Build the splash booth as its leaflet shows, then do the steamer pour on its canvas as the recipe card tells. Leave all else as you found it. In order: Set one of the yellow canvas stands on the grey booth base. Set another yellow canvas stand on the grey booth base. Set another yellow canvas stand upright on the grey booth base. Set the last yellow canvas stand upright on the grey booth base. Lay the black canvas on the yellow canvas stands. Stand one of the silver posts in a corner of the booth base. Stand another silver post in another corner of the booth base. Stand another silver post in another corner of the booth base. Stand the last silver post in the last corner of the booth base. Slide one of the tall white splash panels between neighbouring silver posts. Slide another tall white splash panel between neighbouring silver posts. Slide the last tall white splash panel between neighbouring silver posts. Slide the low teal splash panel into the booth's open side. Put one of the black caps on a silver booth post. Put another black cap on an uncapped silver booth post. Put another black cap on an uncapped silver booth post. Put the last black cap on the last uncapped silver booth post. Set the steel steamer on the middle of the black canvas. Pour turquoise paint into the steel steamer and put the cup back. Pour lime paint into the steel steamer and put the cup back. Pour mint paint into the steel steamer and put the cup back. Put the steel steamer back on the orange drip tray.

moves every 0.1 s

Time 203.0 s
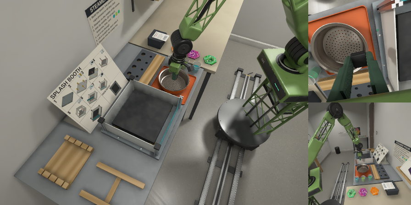C558 R533695410500600500457500410026e588531420

R517500443
R516500449
R514500456
R510500467
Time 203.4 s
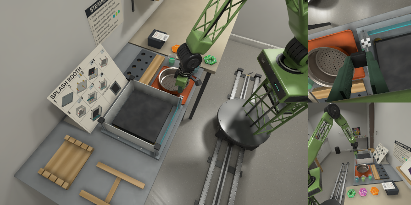C558 R539695391500600500457500410026e592530405

R506500478
R503500490
R501500497
hold
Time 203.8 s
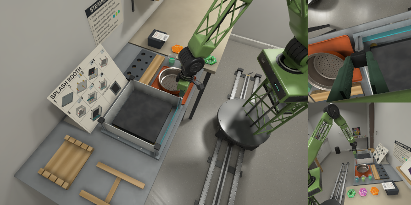C558 R540695385500600500457500410026e593530401

hold
R500509500
R500517500
R500519499
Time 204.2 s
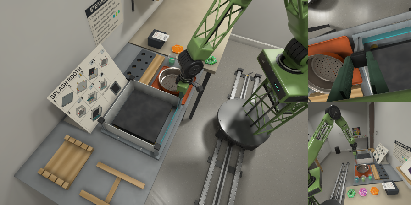C558 R540700385500600500457500410026e590532401

R500514499
R500512500
R500512500
R500510500
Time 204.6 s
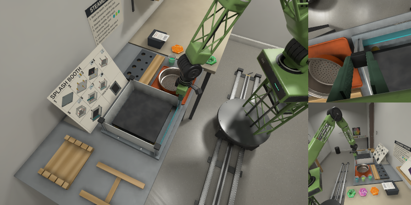C558 R540704385500600500457500410026e587536399

R500511500
R500511500
hold
R500506500
R500501500
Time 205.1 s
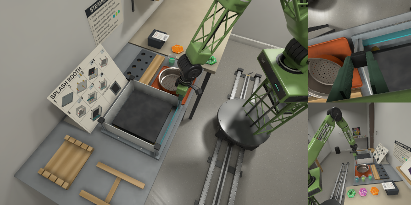C558 R540704385500600500457500410026e587536399

hold
R500500500
hold
hold
R500500500500500500516
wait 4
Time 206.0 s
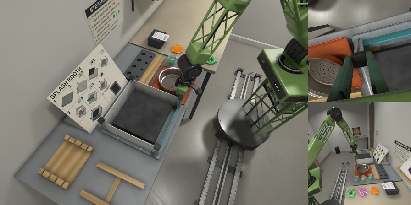C558 R540704385500600500457500410026e587536400

hold
hold
hold
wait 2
R500492500
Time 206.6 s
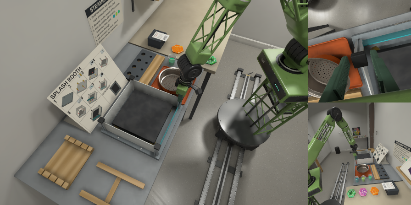C558 R540704385500600500457500410042e587536400

R500484501500500500494
R501477509499499501500
R500478520497499501500
R500485535495498501500
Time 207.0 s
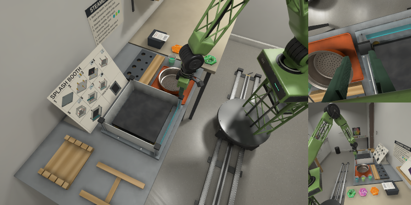C558 R540695391499600497458497409036e592530405

R500495545493497502500
R500500548493497503500
R500500547493497503500
R501501545494496502500
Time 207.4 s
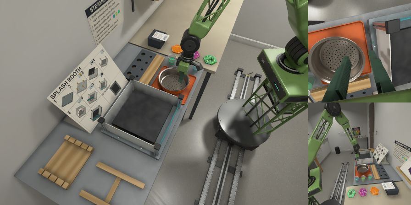C558 R541694408495599488462487408036e592527422

R500504545494496502500
R501507544494497502500
R500511545493497502500
R500515546493497502500
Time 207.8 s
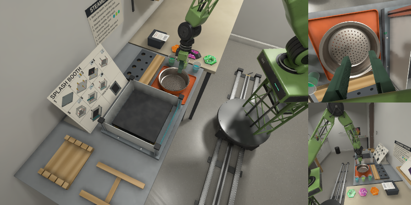C558 R541698430493597476468475409036e589528440

R501520546493497503500
R501525546494496503500
R501529544494496502500
R500529538495497502500
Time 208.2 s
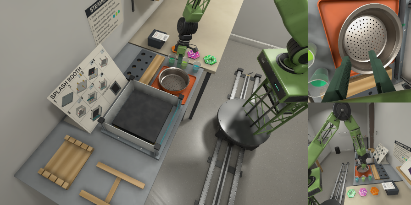C558 R542709449491594467473466410036e582537460

R500525529496498502500
R500519520497499501500
R501512512
R500505505
